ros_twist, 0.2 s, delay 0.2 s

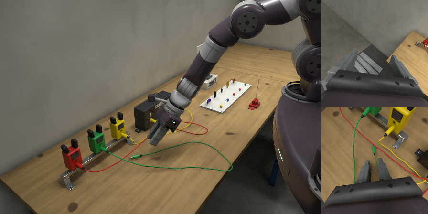R 519 -128 70, 49 30 -82, 52 -86 0, 24. L 301 422 232, 82 21 -53, 25 -97 0, 94. Base. Camera 288 582 622, 24 -84 -49, -97 -26 -2

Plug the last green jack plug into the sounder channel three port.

right_twist: {linear: {x: 0.001, y: -0.002, z: -0.026}, angular: {x: 0.00, y: 0.00, z: 0.00}}
right_gripper: {position: 0.024}
left_twist: {linear: {x: 0.000, y: 0.000, z: 0.000}, angular: {x: 0.00, y: 0.00, z: 0.00}}
left_gripper: {position: 0.094}
cmd_vel: {linear: {x: 0.000, y: 0.000}, angular: {z: 0.00}}
